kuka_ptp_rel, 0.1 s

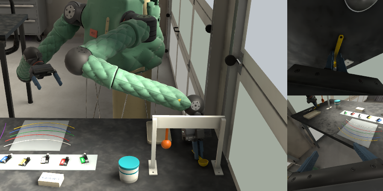R joints 20 37 -32 141 -114 67 -19, 513 -16 116, 20 83 -52, 98 -16 13, 110. L joints 91 4 108 116 124 66 102, 464 813 16, 27 34 -90, -78 62 0, 9. Torso joints 611. Camera 1632 1374 900, -73 -53 -43, -59 80 2

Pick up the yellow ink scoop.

L: PTP_REL {A1 0.75, A2 -0.16, A3 -0.58, A4 0.98, A5 -0.41, A6 0.81, A7 -0.63}
L: GRIP(0.0)
